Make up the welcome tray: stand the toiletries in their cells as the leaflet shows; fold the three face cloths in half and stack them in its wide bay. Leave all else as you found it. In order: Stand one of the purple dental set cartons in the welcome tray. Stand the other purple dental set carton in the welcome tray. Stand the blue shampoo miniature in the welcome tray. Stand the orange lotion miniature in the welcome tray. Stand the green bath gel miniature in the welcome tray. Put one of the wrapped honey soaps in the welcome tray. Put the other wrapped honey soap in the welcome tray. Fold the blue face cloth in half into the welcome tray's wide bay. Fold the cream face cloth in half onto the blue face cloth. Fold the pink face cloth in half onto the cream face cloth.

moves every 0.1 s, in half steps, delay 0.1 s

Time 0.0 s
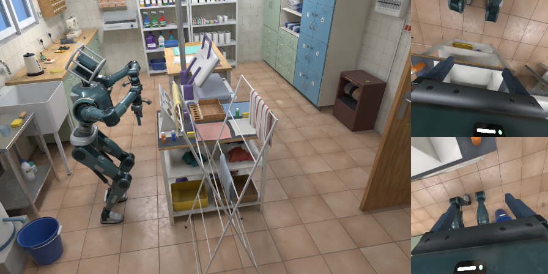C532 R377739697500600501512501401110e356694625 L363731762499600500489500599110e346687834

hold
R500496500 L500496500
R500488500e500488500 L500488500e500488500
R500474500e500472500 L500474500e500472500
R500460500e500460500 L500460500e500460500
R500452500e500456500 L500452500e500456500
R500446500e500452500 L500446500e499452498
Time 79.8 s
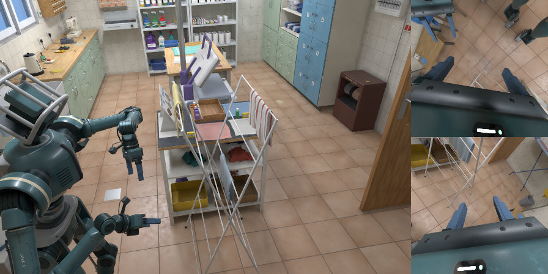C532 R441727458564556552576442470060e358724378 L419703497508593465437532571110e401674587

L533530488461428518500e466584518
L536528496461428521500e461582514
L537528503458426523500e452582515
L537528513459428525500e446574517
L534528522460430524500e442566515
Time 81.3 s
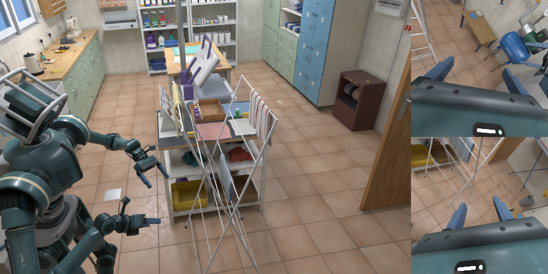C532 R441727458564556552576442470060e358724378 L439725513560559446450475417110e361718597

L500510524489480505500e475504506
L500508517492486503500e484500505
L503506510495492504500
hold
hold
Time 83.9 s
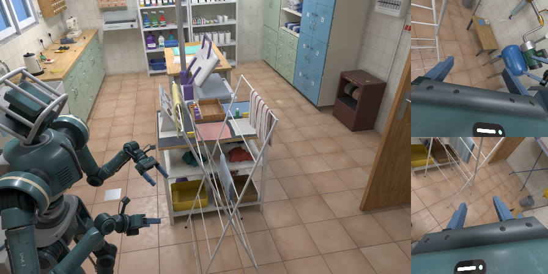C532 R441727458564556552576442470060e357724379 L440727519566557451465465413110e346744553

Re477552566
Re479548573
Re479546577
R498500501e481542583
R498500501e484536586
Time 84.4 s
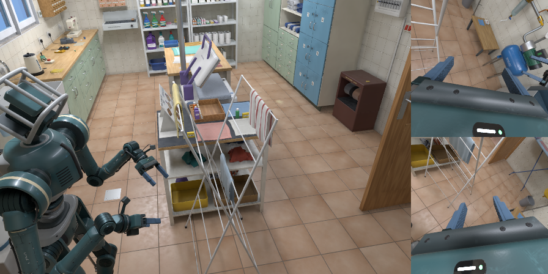C532 R441727458564556552576442470060e352737395 L440727519566557451465465413110e346744553

Re488530588
R500502500498500501500e492524590
Re493518592
Re496510562
hold
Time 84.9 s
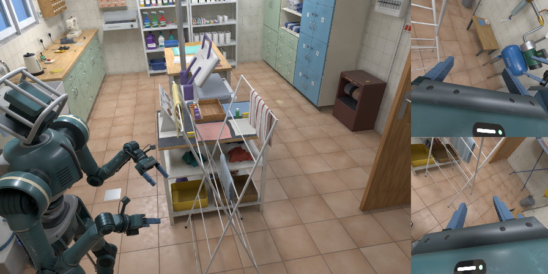C532 R441727458564557552576442470060e348744418 L440727519566557451465465413110e346744553

R500500500500500500500
hold
hold
hold
B500498500
B501494501
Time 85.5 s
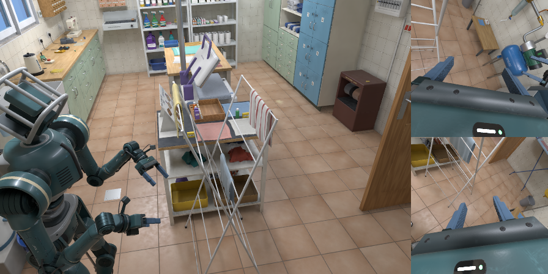C532 R441727458564556552576442470060e348744421 L440727519566557451465465413110e346744553

B503490502
B504485503
B505481504
B506477505
B507474505
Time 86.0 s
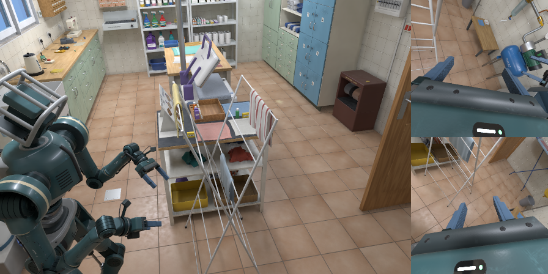C532 R443727453564557553576442471060e350744416 L441727514567556451466465413110e347744548

B507470506
B508467507
B509465507
B509463507
B509462507
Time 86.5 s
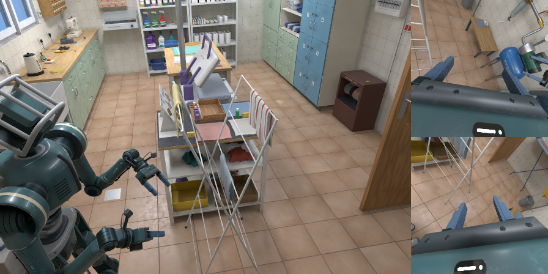C532 R448727440562556554576442473060e356744400 L445727501568556453468465412110e351744532

B510461508
B510461508
B510461508
B510461508
B510462508
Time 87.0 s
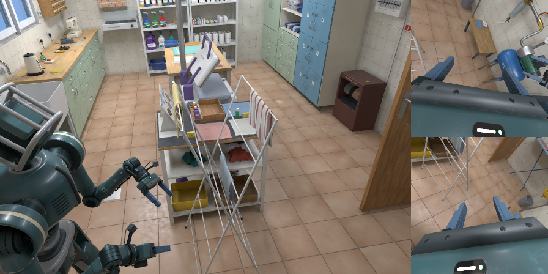C532 R455727423561557556577442475060e364744381 L450727484569557455471465411110e355744513

B509464507
B508466507
B508468506
B507472506
B506476505
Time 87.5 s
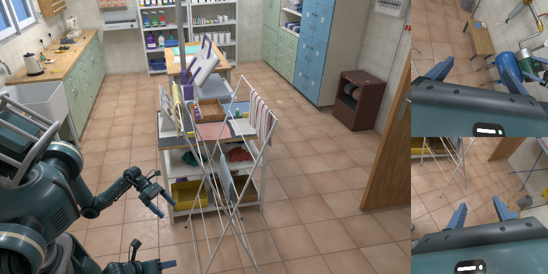C532 R462727408559556557578442477060e372744364 L455727469570557457473465410110e359744495

B505479504
B505482503
B504487503
B502492502
hold
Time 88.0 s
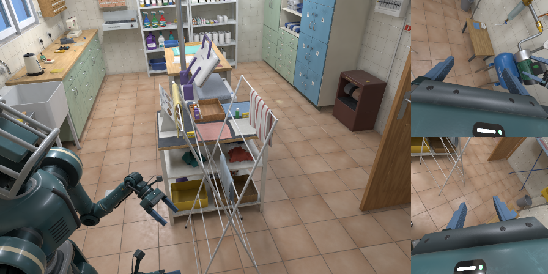C532 R466727400558556558578442478060e377744354 L459727460571557458474465410110e362744486

B505499500
B514500500
B526500501
B539500501
B549500501
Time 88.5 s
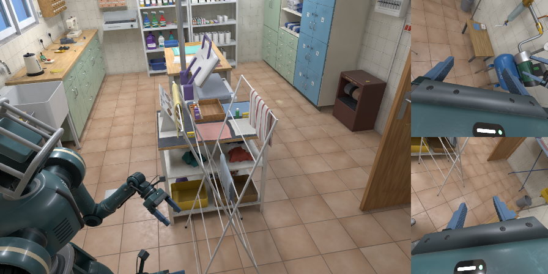C532 R471727400559556558578442478060e383744354 L463727461571556458474465410110e367744485

B556500501
B562500502
B567500502
B568501501
B568501501
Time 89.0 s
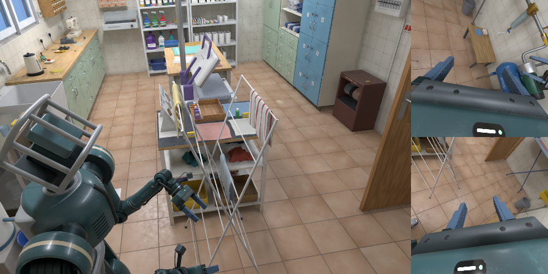C532 R501727405558556559578442479060e412744358 L493727465571557458475465410110e396744489

B564500501
B559500502
B552500501
B542500501
B532500501
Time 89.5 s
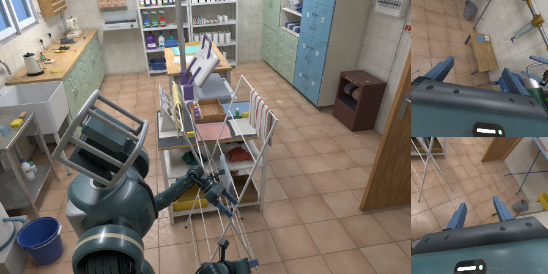C532 R533728410558557559579442479060e445744363 L525727470571557459475465410110e428744494

B521501501
hold
hold
hold
hold
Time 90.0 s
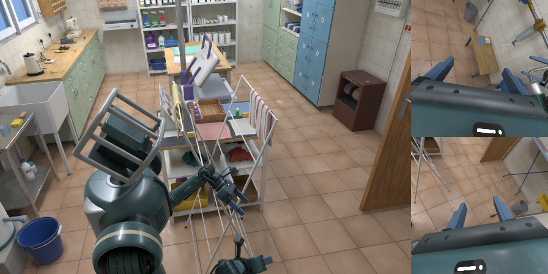C532 R543727411558557559579442479060e454744364 L534727472571557459475465410110e438744495

hold
hold
hold
hold
B502500500
